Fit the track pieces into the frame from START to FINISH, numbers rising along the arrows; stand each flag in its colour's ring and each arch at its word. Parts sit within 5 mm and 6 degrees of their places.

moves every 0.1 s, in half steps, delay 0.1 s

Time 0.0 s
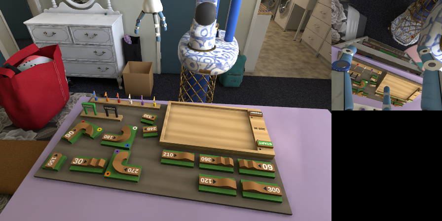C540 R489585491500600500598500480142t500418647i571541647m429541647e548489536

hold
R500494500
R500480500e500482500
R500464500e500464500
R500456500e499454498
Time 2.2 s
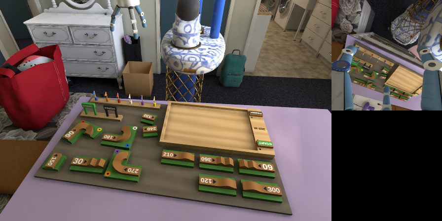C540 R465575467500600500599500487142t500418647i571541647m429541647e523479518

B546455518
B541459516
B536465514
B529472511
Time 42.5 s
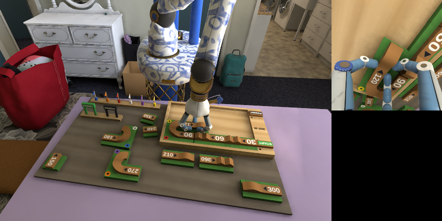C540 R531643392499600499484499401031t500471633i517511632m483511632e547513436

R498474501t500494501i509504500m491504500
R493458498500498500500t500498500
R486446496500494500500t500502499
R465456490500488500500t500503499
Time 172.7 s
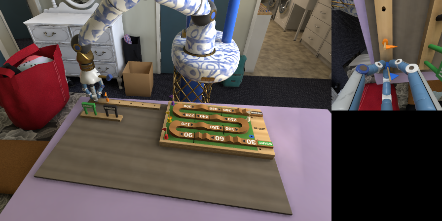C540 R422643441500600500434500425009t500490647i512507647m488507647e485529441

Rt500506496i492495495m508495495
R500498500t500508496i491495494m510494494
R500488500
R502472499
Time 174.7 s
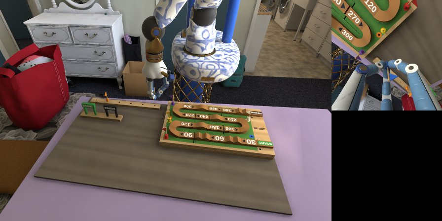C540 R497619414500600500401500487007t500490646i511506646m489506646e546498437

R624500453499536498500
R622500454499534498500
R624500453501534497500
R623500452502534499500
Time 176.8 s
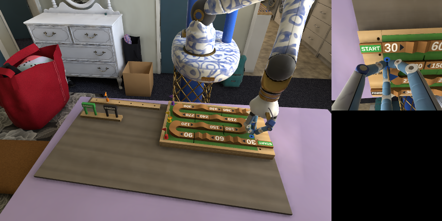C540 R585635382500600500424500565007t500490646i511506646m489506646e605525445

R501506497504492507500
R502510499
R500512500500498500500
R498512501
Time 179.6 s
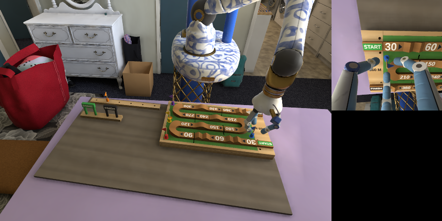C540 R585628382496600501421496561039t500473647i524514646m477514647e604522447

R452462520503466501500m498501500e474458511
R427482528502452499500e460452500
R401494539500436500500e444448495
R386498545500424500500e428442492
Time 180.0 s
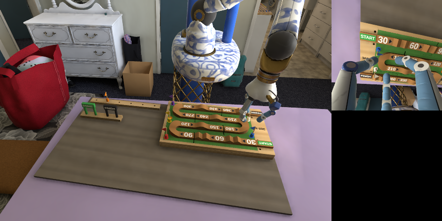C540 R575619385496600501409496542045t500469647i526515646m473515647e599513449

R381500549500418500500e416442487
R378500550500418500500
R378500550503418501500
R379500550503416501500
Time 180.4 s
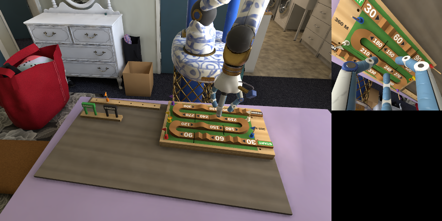C540 R551619394498600498401497487046t500469647i527515646m473515647e582501447

R379500550501416502500
R379500550501418502500
R378498550503418501500
R379498550503418501500e407490499
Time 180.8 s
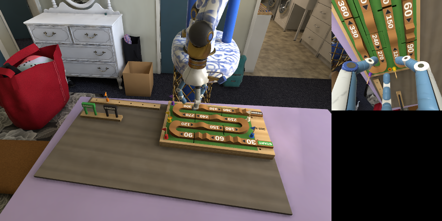C540 R526619404499600497426497433046t500469647i527515646m473515647e559493445

R378500550503416501500e410496500
R378500550503416501500e410502502
R378500550503418501500e411504506
R379500550503418501500e415508509
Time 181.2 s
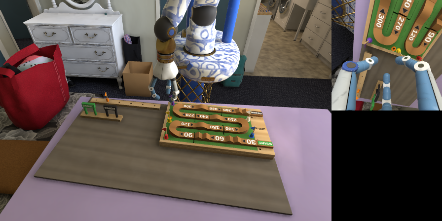C540 R501619414501600498477498403046t500469647i527515646m473515647e539492445

R380500552503418501500e416512513
R378500552501416502500e417514516
R379500550501416502500
R379502550501416504500
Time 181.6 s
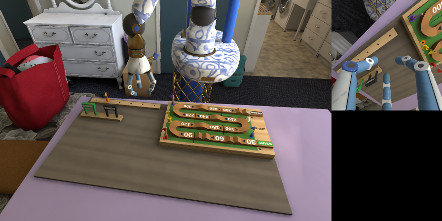C540 R476619424502600499535499406046t500469647i527515646m473515647e521494448

R379508550501418504500
R383516549501420502500
R397534544501428502500
R415546536501440502500
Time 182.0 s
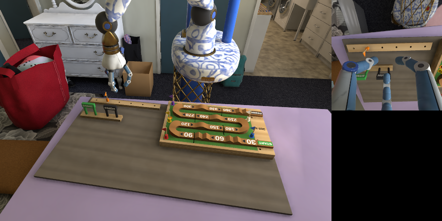C540 R451621434501600500581499442046t500469647i527515646m473515647e503500452

R443542525499460503500
R464530514499474503500
R485514505
R494504502
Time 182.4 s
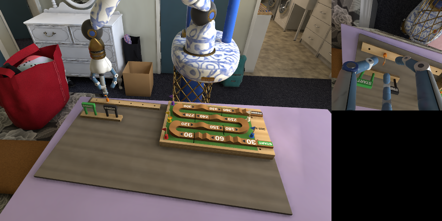C540 R437629439501600500596499471046t500469647i527515646m473515647e491508456

hold
hold
R501506497
R501516497
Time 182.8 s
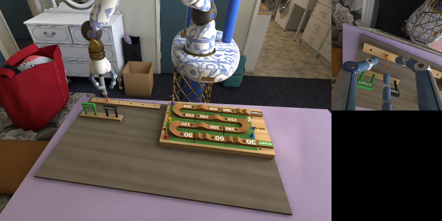C540 R436630439500600500596500472046t500469647i527515646m473515647e490508456

R500528500
R500538500
R500542500
R502540499
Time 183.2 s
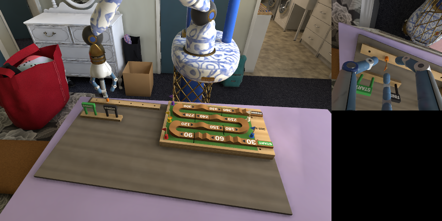C540 R436635439500600500596500472046t500469647i527515646m473515647e488511455

R500530500
R500520500t500503500i498499500m503499500e493514492
R500512500t500505500i496498500m505497500e498508494
R500506500t500505500e499504496
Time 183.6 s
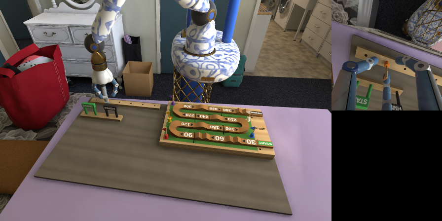C540 R436642439501600500596499472045t500470647i526515646m474515647e485516454

Rt500505500i496498500m505497500
Rt500505500i496498500m505497500
Rt500505500i496498500m505497500
Rt500505500i496498500m505497500
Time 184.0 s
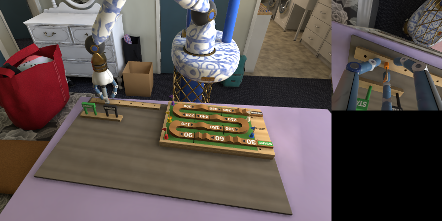C540 R436643439500600500596500472033t500476647i522513646m479512647e485516453

Rt500505500i496497500m505497500
Rt500505500i496497500m505497500
Rt500505500i496497500m505497500
Rt500505500i496498500m505497500
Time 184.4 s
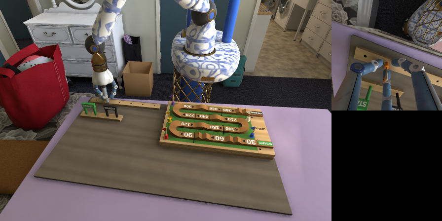C540 R436643439500600500596500472021t500482647i517510646m485509647e485516453

Rt500505500i496498500m505497500
Rt500505500i496498500m505497500
Rt500505500i496498500m501499499
Rt500500499i496497500
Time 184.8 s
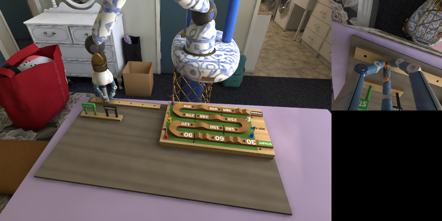C540 R436643439500600500596500472011t500487647i513508647m489506648e485516453

Ri498499500
Rt500505498i496497498m508495497
Rt500509497i494497496m510494496
Rm510495496
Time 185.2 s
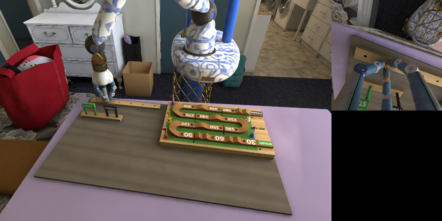C540 R436643439500600500596500472009t500487647i511507647m489506647e485516453

R500498500t500507497i493496496
R500488500
R502472499m508494495
R511446496500506500500
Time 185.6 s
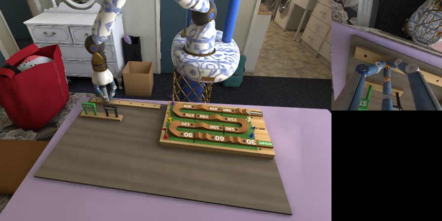C540 R436642439500600500596500472008t500489647i511507647m491506647e485516453

R526424489499514498500
R549416478499530498500
R571420466500544500500t500507497i491495495m509493495
R594442453500558500500t500508496i490495494m510492494
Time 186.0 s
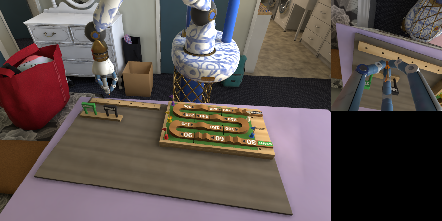C540 R441628437500600499592499462008t500489647i512507647m491506647e494506454

R610466445499570498500e593460468
R620486442501576497500
R624494441501576497500
R624500443501576497500
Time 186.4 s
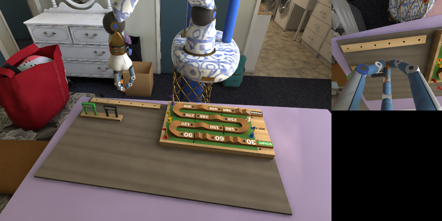C540 R463620427500600499565500424007t500489647i511506646m491506647e513496449

R622500443499576498500
R622500441499576498500
R617500445499574498500
R604502451499564498500
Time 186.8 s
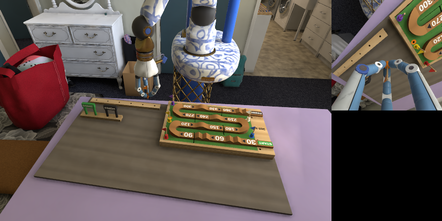C540 R489619416499600500516500401007t500489647i511506646m491506647e531493445

R586508459499554498500e563508481
R558524473499538498500
R534542483499524498500
R515554493
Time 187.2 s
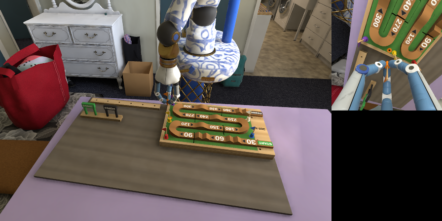C540 R507622408499600500477500403007t500489647i511506646m491506647e544495441

R503558497
R500548500500500500500
R500532500
R501514502
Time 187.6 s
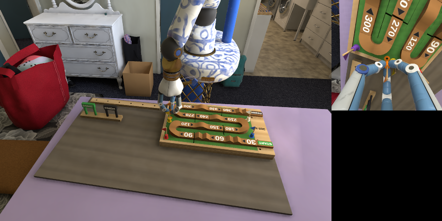C540 R509633407500600500472500404007t500489647i511506646m491506647e542501433

Rt500506497i493497497m507494496
hold
hold
R500500500500502500500
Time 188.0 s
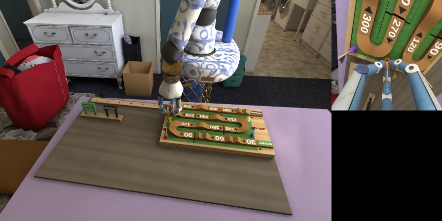C540 R509635407500600500473500404007t500489647i511507646m491506647e541502432

R500502500502508499500
R498504501503510501500
R500508500
R500510500
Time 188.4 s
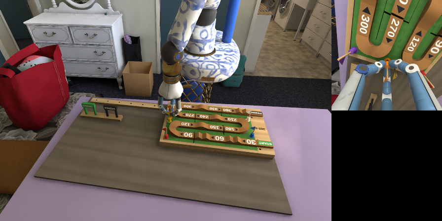C540 R509635407500600501468501405008t500489647i511507646m491506647e542502432

R500512500
R500512500
R500512500
R500510500
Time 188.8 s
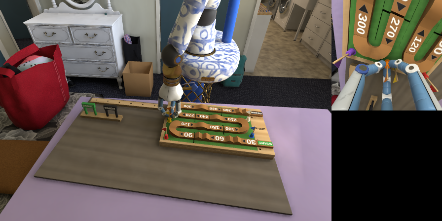C540 R509638407499600501468501405008t500489647i511507646m491506647e541504430

hold
hold
hold
R500500500t500503499i497498499m503497499
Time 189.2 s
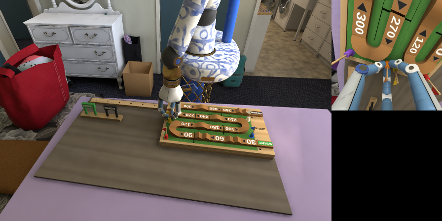C540 R509639407499600501468501405007t500489647i511507646m491506647e540505429

Rt500499500i501500500m499500500
Ri501501500
R500500500t500498500i502501500m499501500
R500498500t500501500i499500500m501500500
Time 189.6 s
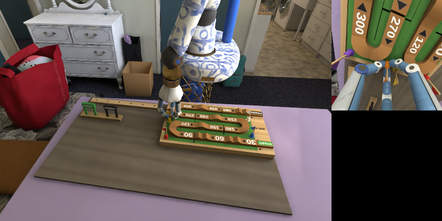C540 R509639407499600501468501405010t500488647i512507647m489507648e540504430

R500494500t500499500i501501500m499501500
R500488500t500493500i506503500m493504499
R498486501t500487500i511506500m488506499
R498488501t500487499i511506500m488506499
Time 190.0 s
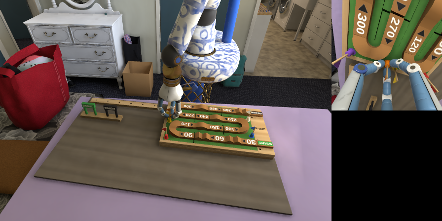C540 R509637407499600501468501405017t500484647i515509647m486508647e541504430

R500492500i507504500
R502494499m496502500
Rt500498500
R500494500
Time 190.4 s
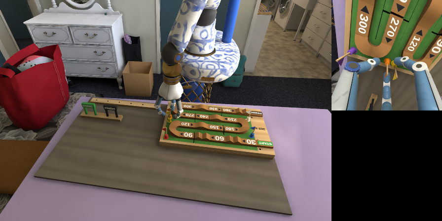C540 R509636407499600501468501405038t500474646i524514647m477513647e542503431

R500484500
R500470500
R498448501
R496430501t500502500i498498500m503499500
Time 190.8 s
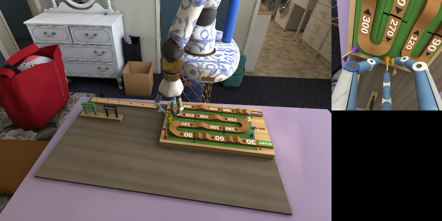C540 R509631407499600501468501405039t500473646i524514647m477513647e543501433

R482436504i497498499m503498499e516472535
R461454504502498499500t500505498i493496497m507496497e497486518
R428476506502496499500t500503500i497499500m502499500e470502499
R403492511500494500500t500502499i497499499m503498499e449512487
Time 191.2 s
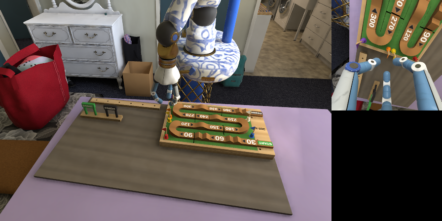C540 R503619407500600501469501405030t500476646i520511645m481511645e545495440

R382500513500494500500t500499502i502501502m499501502
R370500515500492500500t500501500i499499500m501499500
R363500517500492500500t500504499i495497498m505497498
R363500517498492501500t500501500i500500501m499500500
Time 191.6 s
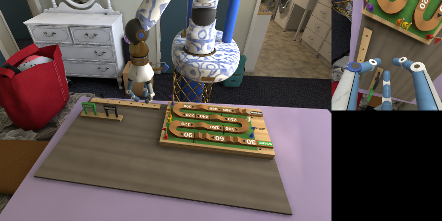C540 R479619410500600502474502403029t500477646i519511646m481511646e532499437

R365500517499492503500m498501501
R365500517499492503500t500498501i503502502e418548493
R366502514498492501500e417554496
R368508514498492501500e414560501
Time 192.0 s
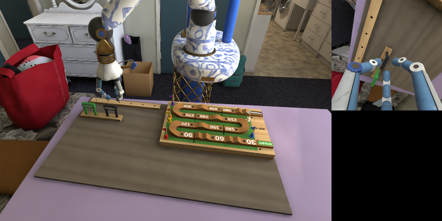C540 R450619413501600501479501402029t500478646i519511647m481511646e514508435

R382522513499492503500
R403534511499494503500
R432534505499496503500
R459528503
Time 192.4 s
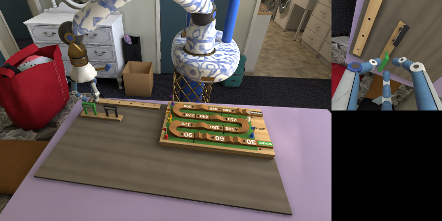C540 R427624415501600501484501401029t500477646i520512647m480511647e496521435

R484516501499498503500
R496506499
hold
hold
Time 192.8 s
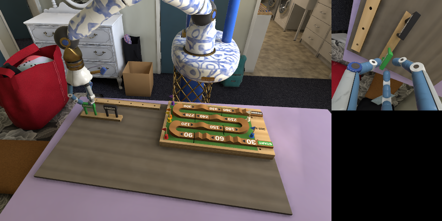C540 R424627415500600501485501401029t500477646i520512647m480511647e492526435

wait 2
R500506500498500501500
R500514500
R500520500497500499500
R500522500
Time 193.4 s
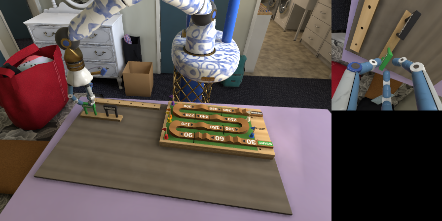C540 R424629415500600500485500401029t500477646i520512647m480511647e492526436

R500518500
R500514500t500502500i497498500m503499500
R500508500t500505500i495497500m504498500
R500504500m505498500
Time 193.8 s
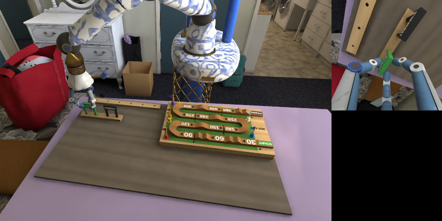C540 R424632415501600499485499401029t500478646i519511647m481511647e490528435

Rt500505500i495497500m505497500
Rt500505500i495497500m505497500
Rt500501500i495497500m505497500
Rt500499500i499499500m505497500
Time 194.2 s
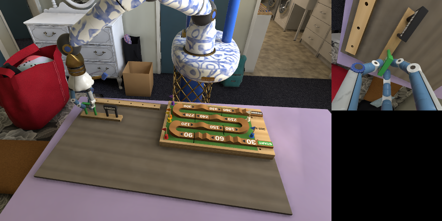C540 R424633415501600499485499401018t500483647i514509647m486509647e490529435

Ri500499499m505496499
Ri501500499m506496499
Rt500504499i496497498m503498498
Rt500508497i492495496m505496496
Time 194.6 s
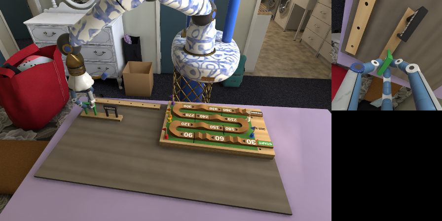C540 R424633415501600499485499401015t500481647i513508647m490506647e490529435

R500498500t500510496i489494495m506495495
R500488500i492495496m506494496
R502472499i496495498m504494497
R510448499500498500500t500507497i498495498
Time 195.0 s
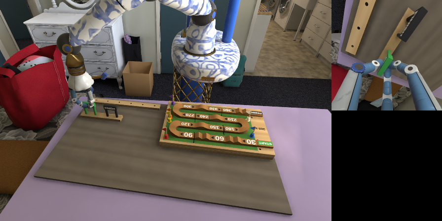C540 R424632415501600499485499401008t500483647i507506645m493506646e490528436

R523428494500494500500i498494498
R546416487502486499500e553438502
R570418482502480499500i495495497m506495497e569432499
R596436473502474499500e580430499
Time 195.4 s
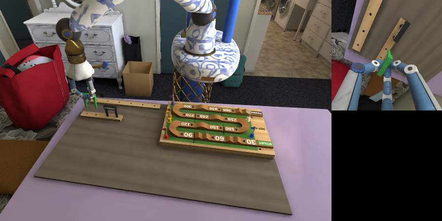C540 R428619414500600499490499400008t500482647i507506645m493506646e497518437

R615458467504470499500e583434504
R623478464504466499500e580446506
R627492463504466499500
R629500462504466499500
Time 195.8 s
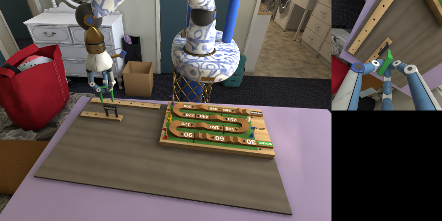C540 R450609408500600500511500401008t500482647i507506645m493506646e514505438

R629500462504466499500
R627500463504466499500
R627500463504464499500
R627500465502464499500
